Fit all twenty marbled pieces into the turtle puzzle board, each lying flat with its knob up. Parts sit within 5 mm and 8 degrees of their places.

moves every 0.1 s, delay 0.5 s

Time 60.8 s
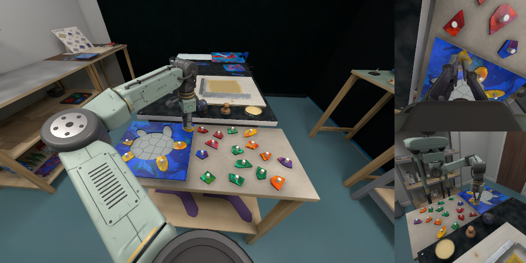C542 R486604380501600501530500405009e438553303

R442502503500509500500e494504492
R453502503500507500500
R464502502500505501500
R478501502
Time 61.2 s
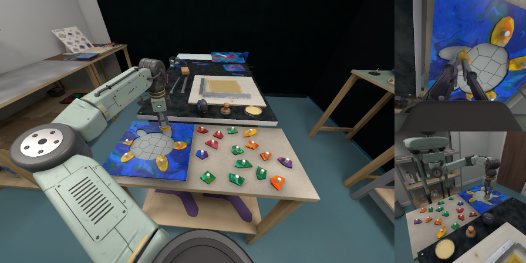C542 R453604382500600500515500401009e432556296

R490501501500502501500
R497501501
hold
hold
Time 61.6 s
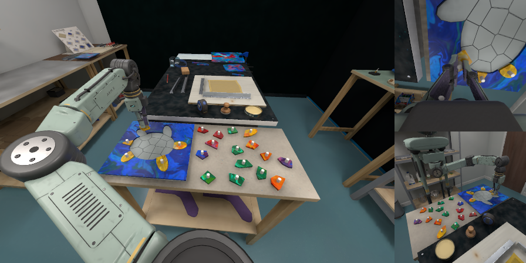C542 R434604382501600500505500400009e430558294

hold
hold
hold
hold
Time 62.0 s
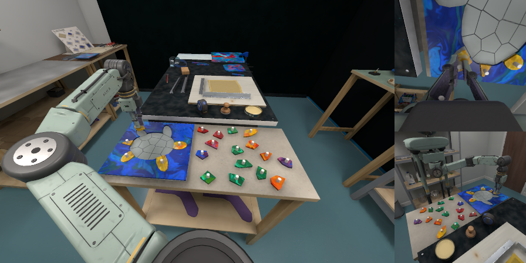C542 R433605383500600500504500400009e430558294

R500505499501501500500
R500509498501502500500
R500512499
R501513500
R500512500
R500509500
R500506500e500499501
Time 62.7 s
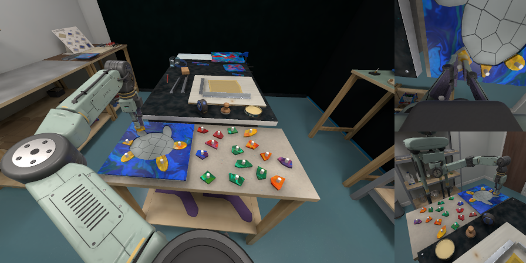C542 R433607382500600501502501400009e429559293

R500505500
hold
hold
hold
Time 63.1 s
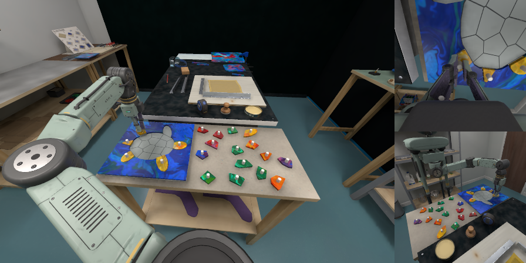C542 R433611382500600500502500400009e428562293

R499501500500500500511
hold
R500500500
hold
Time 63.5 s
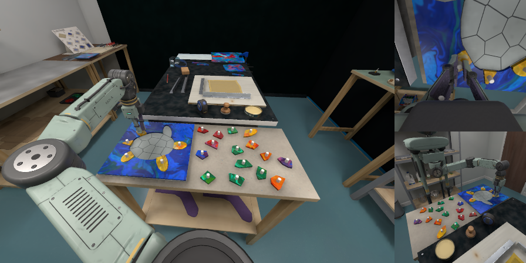C542 R433613382500600500502500400009e428562292

hold
hold
hold
hold
R500499500
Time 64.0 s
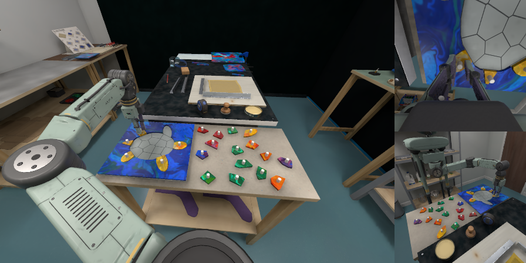C542 R433613382500600500502500400020e428562292

R500497500
R500492500
R500487500
R502485500500500500506
R507486500
R519489501
R536492501e505492505
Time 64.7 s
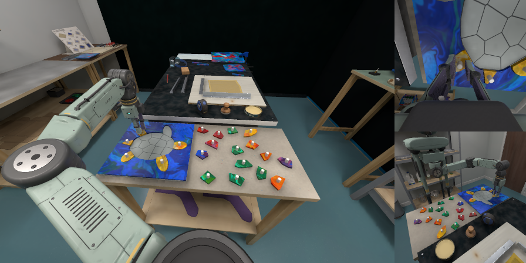C542 R433612382500600500502500400020e428561292

R551496501e507492508
R562498501e509495512
R568499501e512496516
R569499501e516495521
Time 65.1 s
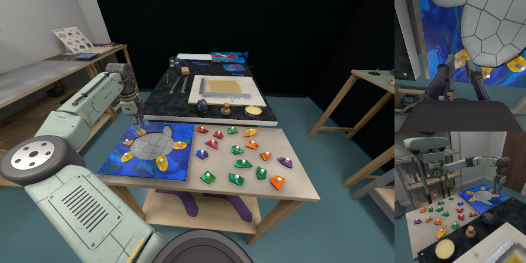C542 R435606382500600501502501400026e429559293

R570500501e519496523
R567500501e521496524
R567500501e524496525
R567500501e528496527
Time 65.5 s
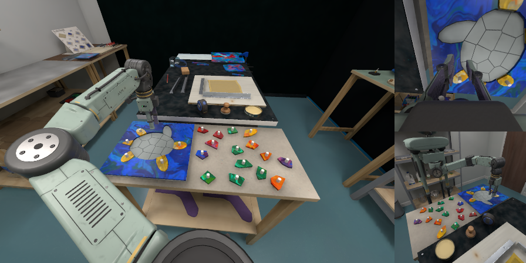C542 R458604383500600501502501400026e433556298

R569500501e532497528
R570500501e536498529
R569500501e539498528
R567500501e541498526
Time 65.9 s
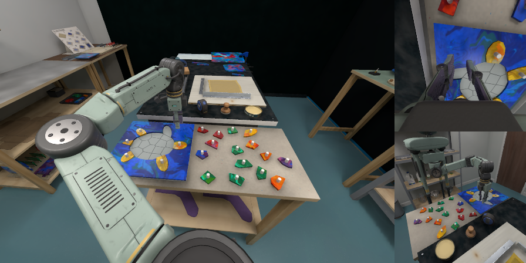C542 R487604383499600500502500400026e442554308

R568500502e546499525
R569500502e549500523
R567501501e550501520
R565502501e551502517
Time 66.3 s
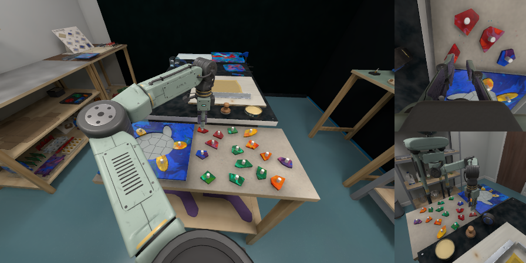C542 R520604384500600500502500400026e457553320

R557503501e547503512
R543504501e537503508
R528504500e524504505
R516503500500500499500e512503502
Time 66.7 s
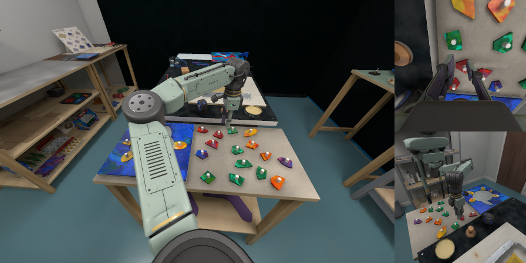C542 R549604384500600500502500400026e478553330

R506503501
R501502501
hold
hold
